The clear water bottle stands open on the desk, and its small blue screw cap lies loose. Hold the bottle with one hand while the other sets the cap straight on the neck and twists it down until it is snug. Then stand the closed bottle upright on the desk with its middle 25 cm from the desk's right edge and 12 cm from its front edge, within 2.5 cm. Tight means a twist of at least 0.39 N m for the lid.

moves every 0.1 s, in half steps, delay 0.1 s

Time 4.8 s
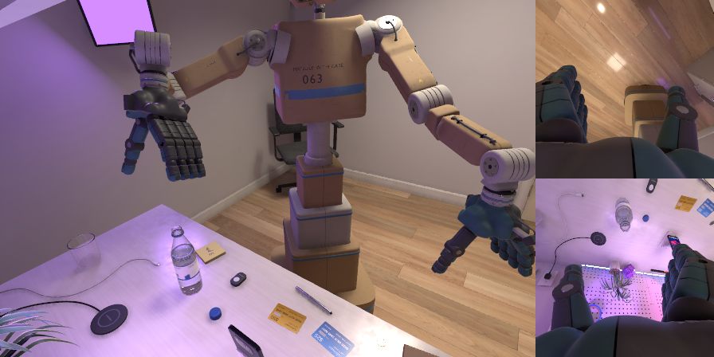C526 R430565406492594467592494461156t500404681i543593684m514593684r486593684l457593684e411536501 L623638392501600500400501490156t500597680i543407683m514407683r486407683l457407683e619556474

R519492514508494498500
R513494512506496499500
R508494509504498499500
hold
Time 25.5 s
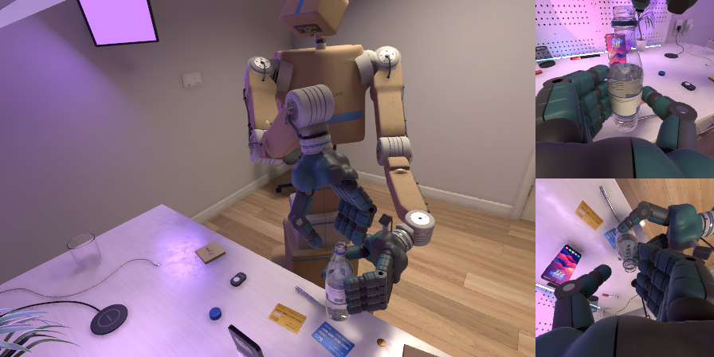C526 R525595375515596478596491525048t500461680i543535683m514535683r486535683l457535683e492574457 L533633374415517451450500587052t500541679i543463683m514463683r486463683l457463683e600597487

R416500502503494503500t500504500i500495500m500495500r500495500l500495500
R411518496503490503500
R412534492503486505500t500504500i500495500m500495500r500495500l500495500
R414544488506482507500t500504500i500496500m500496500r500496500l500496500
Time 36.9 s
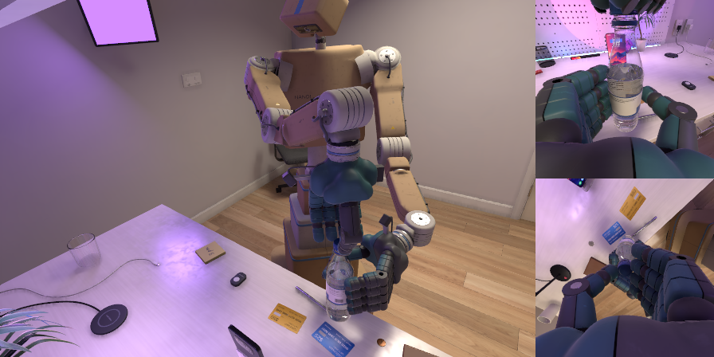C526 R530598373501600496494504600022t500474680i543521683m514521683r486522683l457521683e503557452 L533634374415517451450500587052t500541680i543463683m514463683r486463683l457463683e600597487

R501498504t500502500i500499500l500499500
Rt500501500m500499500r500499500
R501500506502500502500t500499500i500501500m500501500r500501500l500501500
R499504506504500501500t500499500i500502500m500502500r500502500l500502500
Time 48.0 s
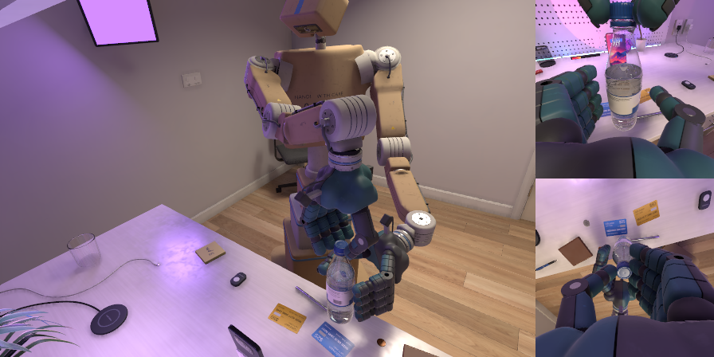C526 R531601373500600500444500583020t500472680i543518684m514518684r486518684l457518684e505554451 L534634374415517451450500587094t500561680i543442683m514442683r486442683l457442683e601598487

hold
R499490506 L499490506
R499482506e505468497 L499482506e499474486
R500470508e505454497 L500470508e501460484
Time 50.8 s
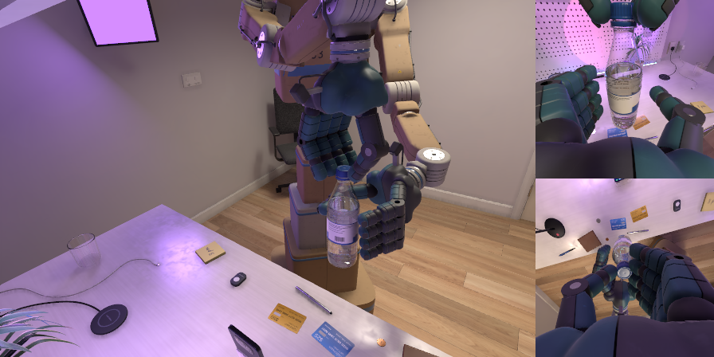C526 R530557373500600500444500583020t500473680i543518683m514518683r486518683l457518683e505507451 L534589374415517451450500587094t500561680i543442683m514442683r486442683l457442683e600551487

R493490508
R486488503
R475488497
R464488493
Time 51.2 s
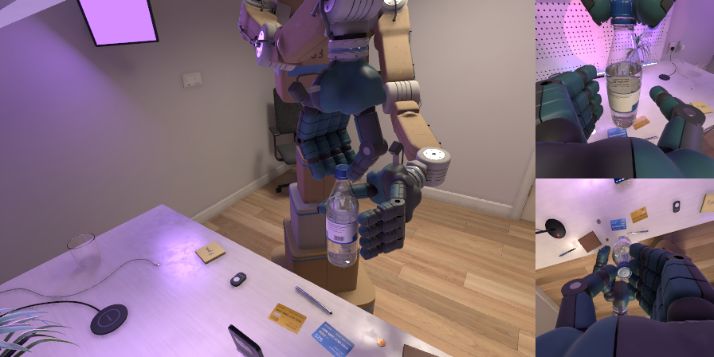C526 R529556372500600500444500583019t500473680i543518683m514518683r486518683l457518683e504506451 L534589374415517451450500587094t500561680i543442683m514442683r486442683l457442683e600551487

R450494496500498500500
R441502502498494500500
R433512510498492500500
R428520515500490500500
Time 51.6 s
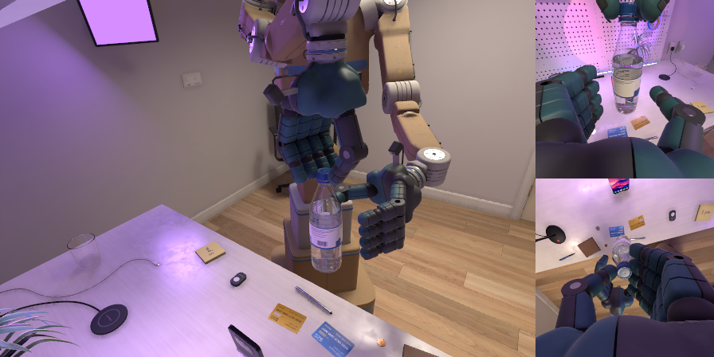C526 R519556369500600500442500582019t500473680i543518683m514518683r486518683l457518683e499505450 L534589374415517451450500587094t500561680i543442683m514442683r486442683l457442683e600551487

R425528522500486500500
R423536531498484500500
R424544537500484500500
R424544539500482500500
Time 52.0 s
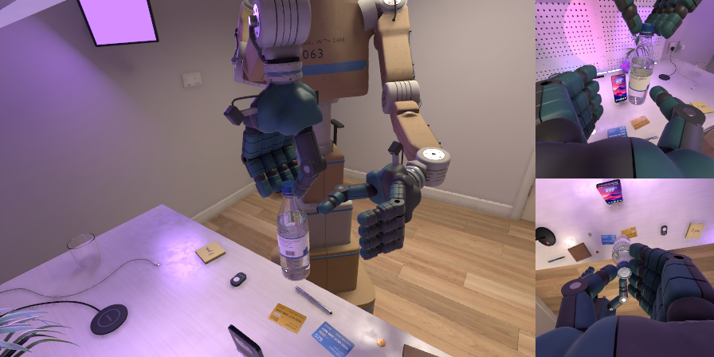C526 R502564373500600499434501575019t500473680i543518683m514518683r486518683l457518683e487518454 L534589374415517451450500587094t500561680i543442683m514442683r486442683l457442683e600551487

R425544541500482502500
R425544543500482502500
R426542545502482500500
R424540545502482500500
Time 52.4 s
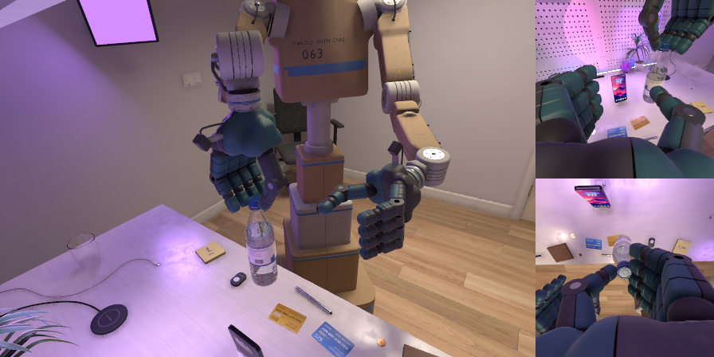C526 R485575381500600499424500565019t500473680i543518683m514518683r486518683l457518683e474532461 L534589374415517451450500587094t500561680i543442683m514442683r486442683l457442683e601551487

R424538547500480500500
R425536549500480502500
R425534551500482502500
R425532553502482500500
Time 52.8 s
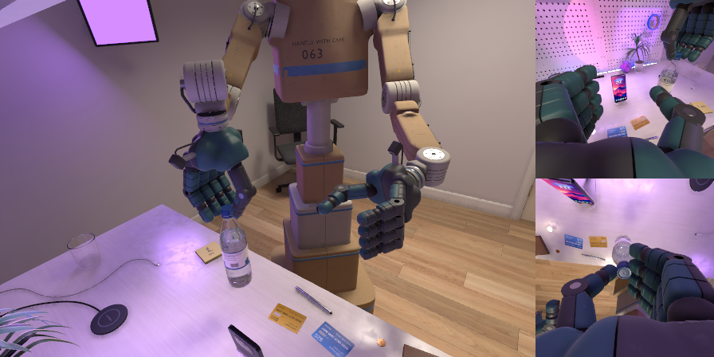C526 R467585390500600499415500553019t500473680i543518683m514518683r486518683l457518683e460540472 L534589374415517451450500587094t500561680i543442683m514442683r486442683l457442683e601551487

R426528557502480500500
R427526559500480500500
R427522563500480500500
R428518565500480500500
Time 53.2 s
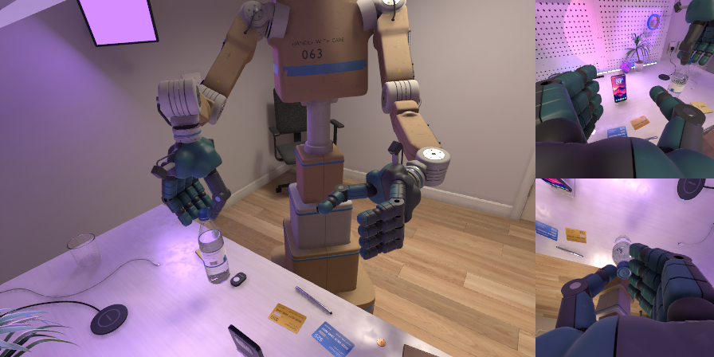C526 R450593402500600500408500539019t500473680i543518683m514518683r486518683l457518683e446545484 L534589374415517451450500587094t500561680i543442683m514442683r486442683l457442683e601551487

R428514566500478502500
R431510568500478502500
R433504570500480500500
R434500573502480500500
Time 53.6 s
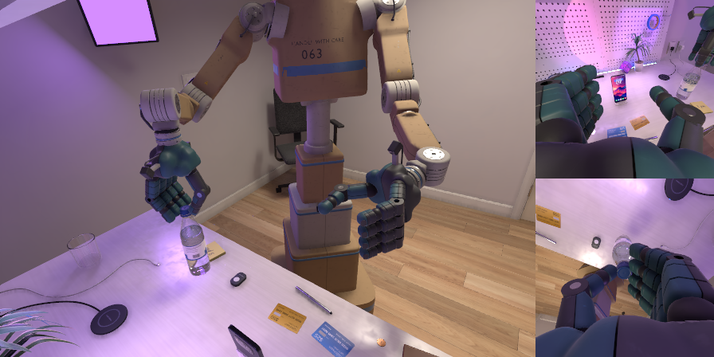C526 R434598416499600499403499523019t500473680i543518683m514518683r486518683l457518683e431545499 L534589375415517451450500587094t500561680i543442683m514442683r486442683l457442683e601551487

R433498578502478500500
R435494577500478500500
R437492579500480500500
R439492580500480500500
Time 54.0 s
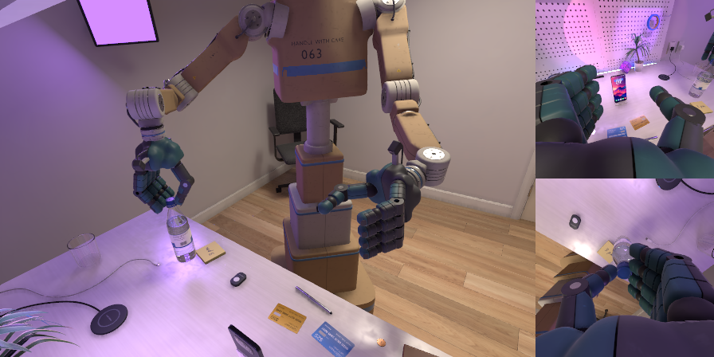C526 R419599432499600500400499507019t500473680i543518683m514518683r486518683l457518683e417537516 L534589375415517451450500587094t500561680i543442683m514442683r486442683l457442683e601551486

R441492580500480500500
R442492582500480500500
R443494580500480500500
R448498574500480500500
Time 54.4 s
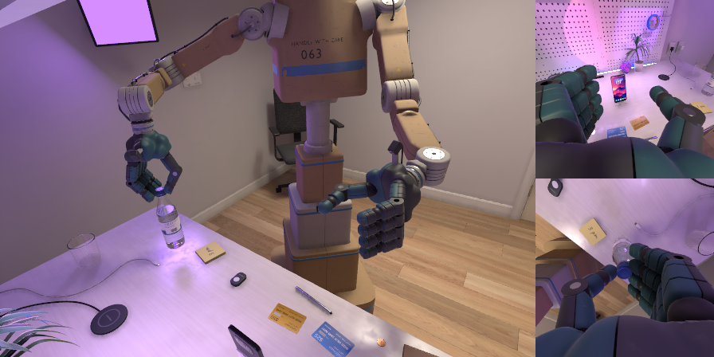C526 R406599450499600499400499491019t500473680i543518683m514518683r486518683l457518683e404521533 L534589375414517451450500587094t500561680i543442683m514442683r486442683l457442683e601551486

R457500565502484502500
R465502555502488502500
R476502540500492500500
R484502530500494500500
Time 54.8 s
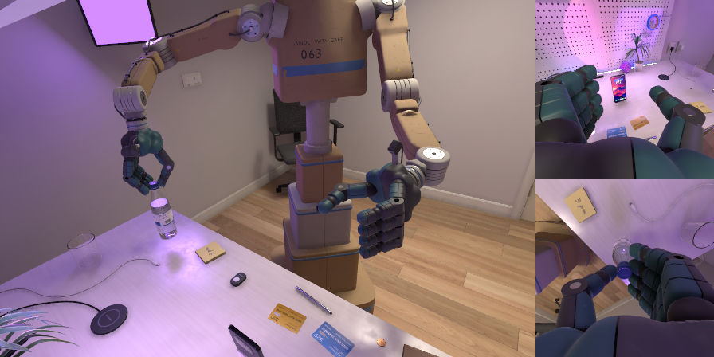C526 R396601464499600500403499478019t500473680i543518683m514518683r486518683l457518683e400505542 L534589375415517451450500587094t500561680i543442683m514442683r486442683l457442683e601550486

R490500519
R496500511
R501498506
hold
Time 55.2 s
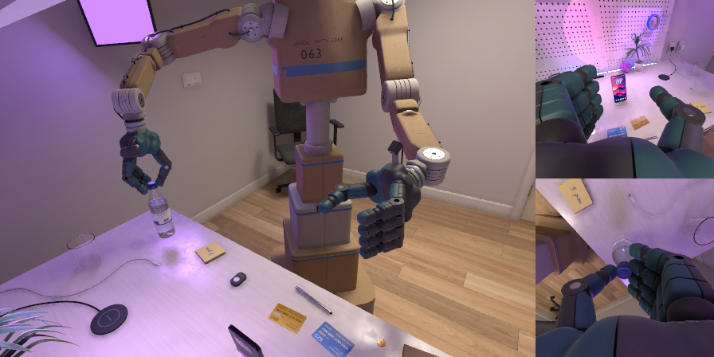C526 R393603467499600500403499475019t500473680i543518683m514518683r486518683l457518683e399503544 L534589375415517451450500587094t500561680i543442683m514442683r486442683l457442683e601550486

Rt500522492r500487495
R503492503498498500500
hold
hold
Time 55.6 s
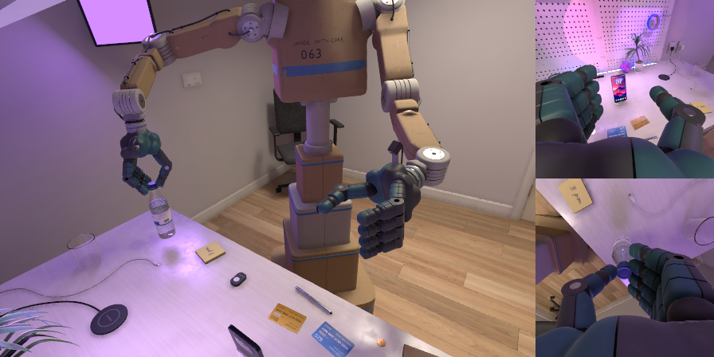C526 R393603467499600499403499475019t500473680i543518683m514518683r486518683l457518683e399503544 L534589375415517451450500587094t500561680i543442683m514442683r486442683l457442683e601551486

L503496503
R501496504
R501502504
R503504503 L501492506
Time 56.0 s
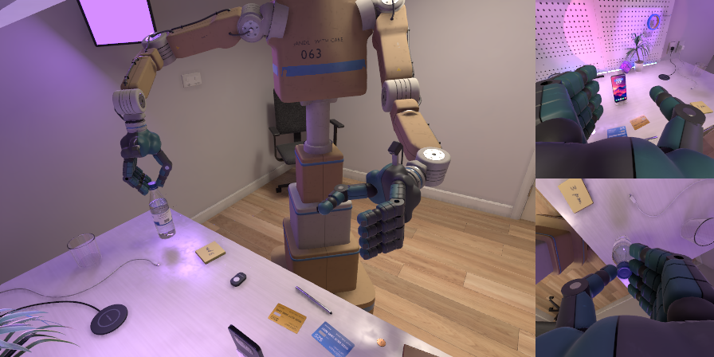C526 R393603467499600499403499474019t500473680i543518683m514518683r486518683l457518683e399503545 L534589375415517451450500587094t500561680i543442683m514442683r486442683l457442683e601550486

R503502503
R501502504
R501504504
R503504503
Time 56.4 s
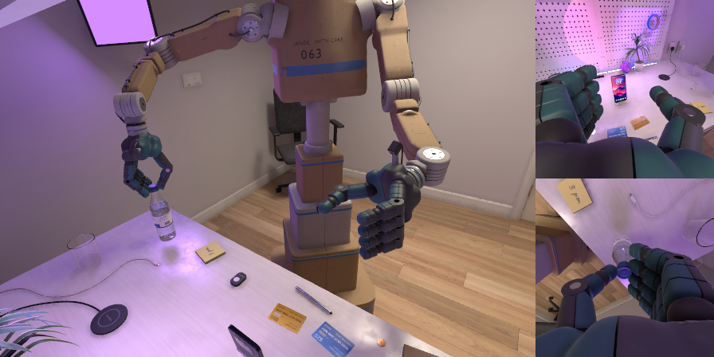C526 R393606467499600499403499474019t500473680i543518683m514518683r486518683l457518683e400507545 L534589375415517451450500587094t500561680i543442683m514442683r486442683l457442683e601550486

R503492505 L503494503
L503496503
R498494502
hold
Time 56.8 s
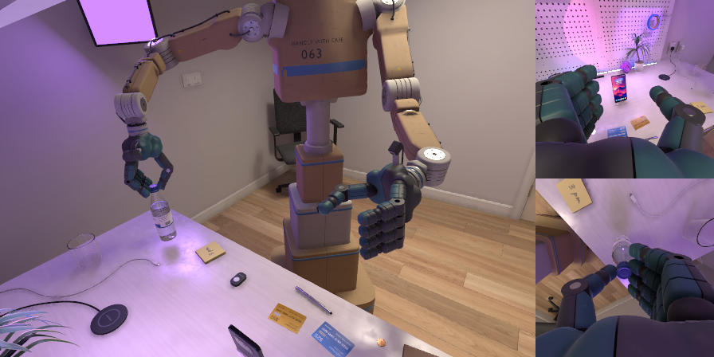C526 R393606467499600499403499474019t500473680i543518683m514518683r486518683l457518683e400507545 L534589374415517451450500587094t500561680i543442683m514442683r486442683l457442683e601550485

hold
hold
R503496503t500515495i500493498m500491497r500491497l500493498
Rt500505499i500498499m500497499r500497499l500498499
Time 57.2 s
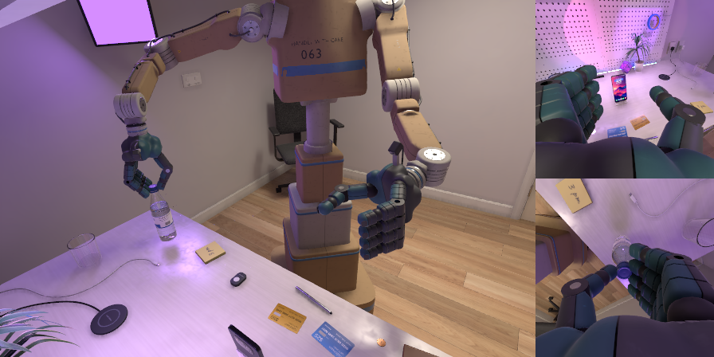C526 R393606467499600499403499474019t500473680i543518683m514518683r486518683l457518683e400507545 L534589374415517451450500587094t500561680i543442683m514442683r486442683l457442683e601550485

Rt500499500i500501500m500501500r500501500l500501500
Rt500499500i500502500m500502500r500502500l500502500
Rt500499500i500502500m500502500r500502500l500502500
Rt500498500i500502500m500502500r500502500l500502500
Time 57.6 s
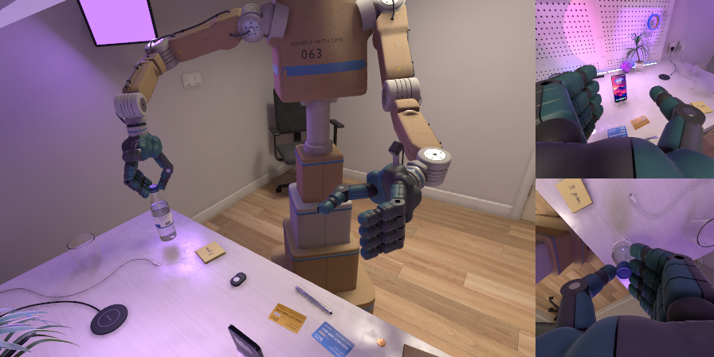C526 R393606467499600499403499474023t500470680i543520684m514520684r486520684l457520684e400507545 L534589374415517451450500587094t500561680i543442683m514442683r486442683l457442683e601550485

Rt500494500i500508500m500509500r500509500l500508500
Rt500491500i500510500m500512500r500512500l500510500
Rt500491500m500510500r500510500
Rt500492500m500505500r500505500
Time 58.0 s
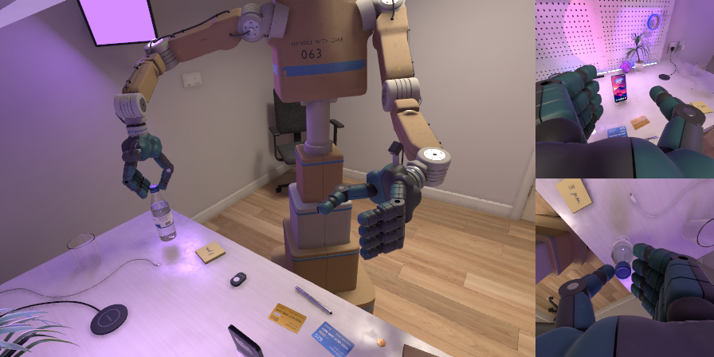C526 R393606467499600499403499474035t500466680i543527684m514527684r486527684l457527684e400507545 L534589374415517451450500587094t500561680i543442683m514442683r486442683l457442683e601550485

R501492504t500498500
R501486504t500503500
R503476503t500505500
R502460502
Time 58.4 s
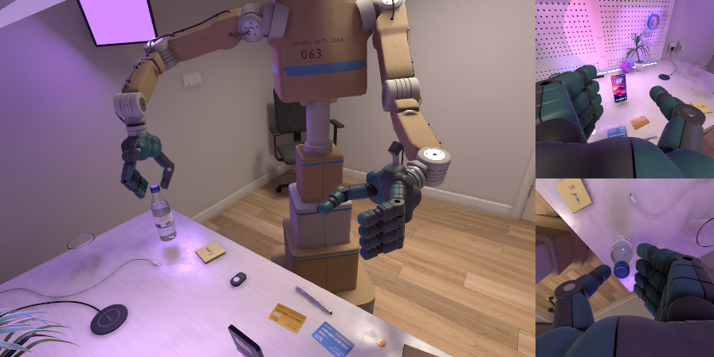C526 R393605467499600499403499474044t500461681i543531684m514531684r486531684l457531684e400506545 L534589374415517451450500587094t500561680i543442683m514442683r486442683l457442683e601550485

R502448498t500498500i500505500m500505500r500505500l500505500
R501440496t500495500i500507500m500507500r500507500l500507500
R501442496
R503454495
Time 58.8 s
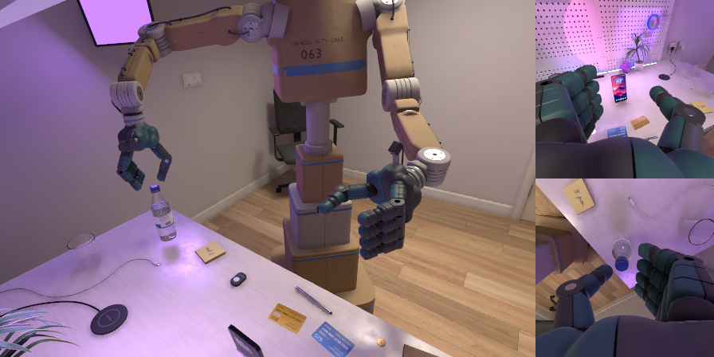C526 R393596466499600499403499474046t500462681i543535684m514535684r486535684l457535684e398493542 L534589374415517451450500587094t500561680i543442683m514442683r486442683l457442683e601550485

R503468497
hold
hold
hold
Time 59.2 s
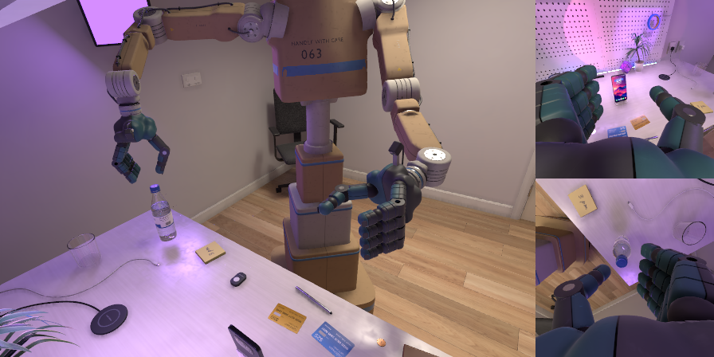C526 R393590465499600499403499474053t500459680i543538684m514538684r486538684l457538684e398484539 L534589374415517451450500587094t500561680i543442683m514442683r486442683l457442683e601550485

R501492506
hold
hold
hold
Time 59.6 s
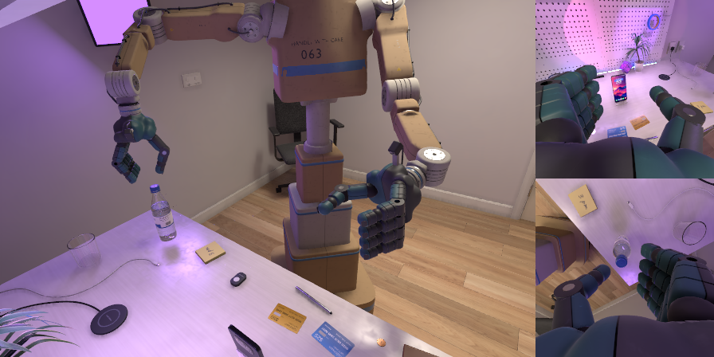C526 R393590465499600499403499474053t500459680i543538684m514538684r486538684l457538684e398484539 L534589374415517451450500587094t500561680i543442683m514442683r486442683l457442683e601550485

hold
hold
hold
hold
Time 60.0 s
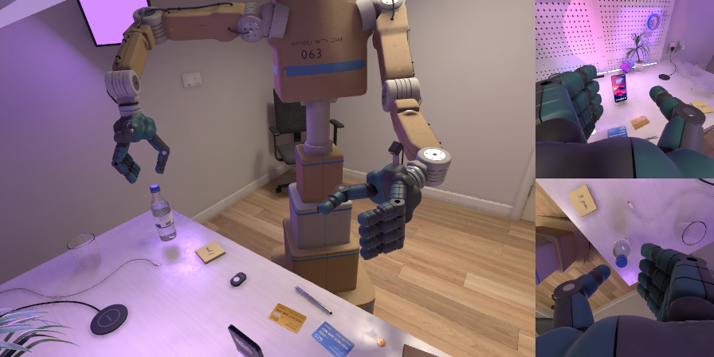C526 R393590465499600499403499474053t500459680i543538684m514538684r486538684l457538684e398484539 L534589374415517451450500587094t500561680i543442683m514442683r486442683l457442683e601550485

done
